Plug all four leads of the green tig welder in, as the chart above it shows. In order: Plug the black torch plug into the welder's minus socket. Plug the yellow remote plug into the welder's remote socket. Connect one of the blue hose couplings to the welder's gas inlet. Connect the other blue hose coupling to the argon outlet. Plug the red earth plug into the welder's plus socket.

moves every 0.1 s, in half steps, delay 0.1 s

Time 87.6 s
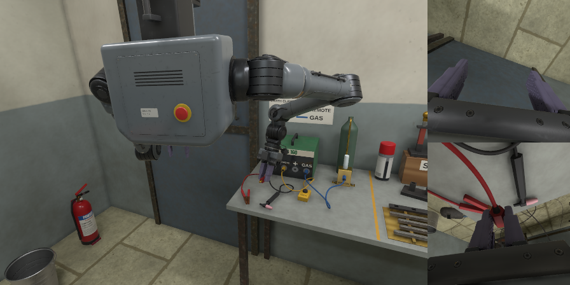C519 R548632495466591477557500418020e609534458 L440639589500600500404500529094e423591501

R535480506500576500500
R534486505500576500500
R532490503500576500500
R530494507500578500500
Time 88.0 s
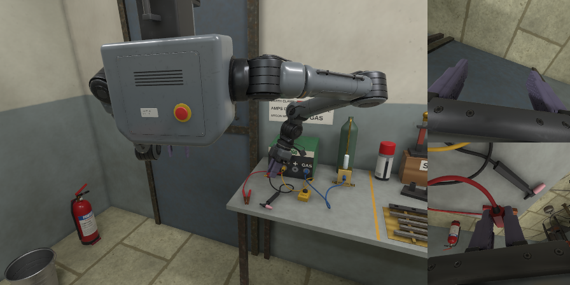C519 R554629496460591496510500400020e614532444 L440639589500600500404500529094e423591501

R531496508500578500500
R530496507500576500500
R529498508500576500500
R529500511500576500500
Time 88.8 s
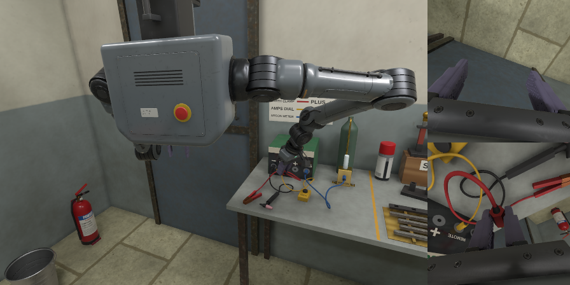C519 R568628501483591537409499459020e617530420 L440639589500600500404500529094e423591501

R531504522501576498500e501504523
R530508527500576497500
R530514527498574499500
R528516530500566500500
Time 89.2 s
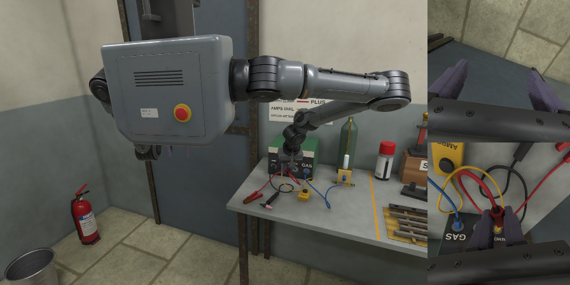C519 R575630507506591540401500515020e616532428 L440639589500600500404500529094e423591501

R524518528500556500500
R515518521500538500500
R508514516500522500500
R505508506500510500500
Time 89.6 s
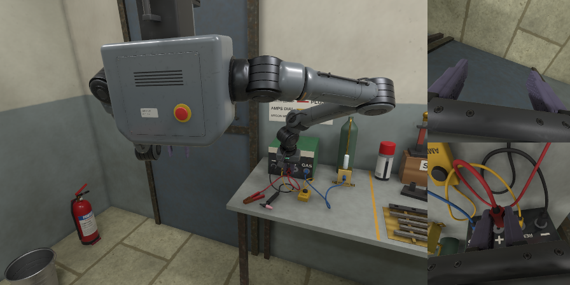C519 R578634512518591536410500544020e615537437 L440639590500600500404500529094e423591501

hold
hold
hold
R504500508
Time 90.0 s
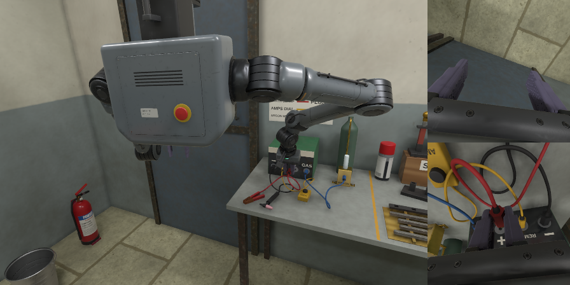C519 R579634512518591536411500545020e615537437 L440639589500600500404500529094e423591501

R511500515
R520500524500502500500
R527502532
R529504536500502500500
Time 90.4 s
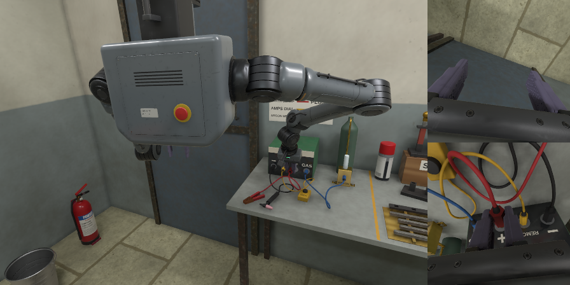C519 R583634517518591536411500546020e614538439 L440639589500600500404500529094e423591501

R529508536
R522518528501502498500
R515528521
R509532511e494508515
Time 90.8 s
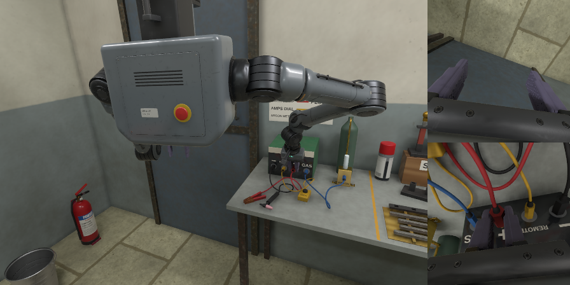C519 R587637523519591536412500547020e613539442 L440639590500600500404500529094e423591501

R504526508
R506514509
R506504512
R508498516
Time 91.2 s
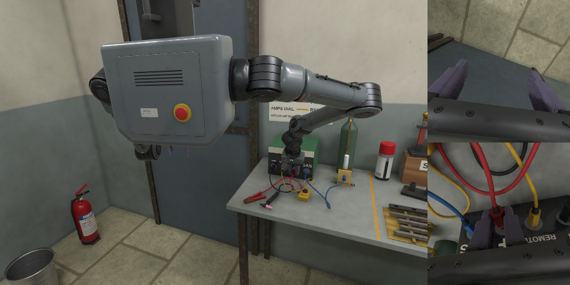C519 R589642525519591536412500547020e612541445 L440639589500600500404500529094e423591501

R510494520503500500500
R511494523
hold
hold
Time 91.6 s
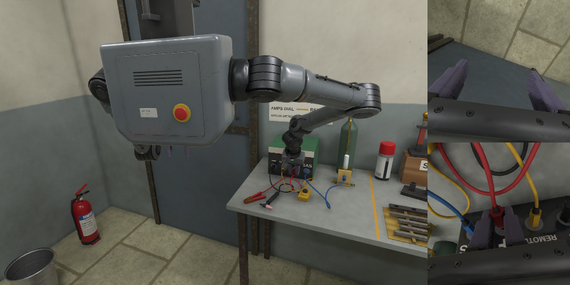C519 R589642525519592535412500547020e612541445 L440640589500600500404500529094e423591501

R505494511
R499496502
R498496499503500500500
hold
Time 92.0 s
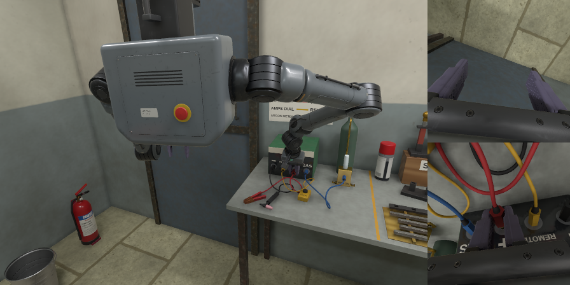C519 R588642525519591536412500547020e612541444 L440639590500600500404500528094e423591501

R502500501
R503498507
R505496511501500498500
R506498512
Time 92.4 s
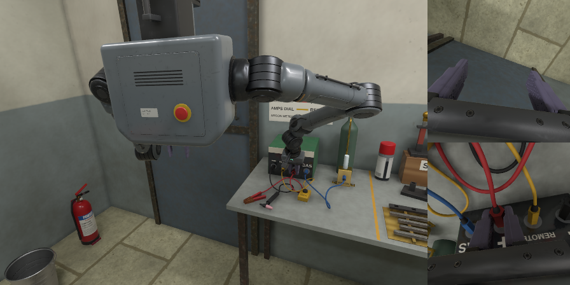C519 R589642526519591536412500547020e612541445 L440639589500600500404500529094e423591501

R506498509
hold
hold
hold
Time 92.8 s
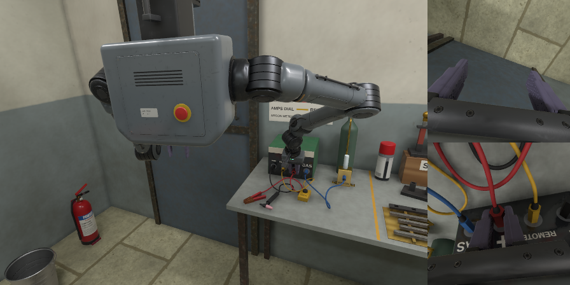C519 R589642527519591536412500547020e612541445 L440639589500600500404500529094e423591501

R504498505
R504498508
R509496514504500498500
R514492522
R514490528505500496500
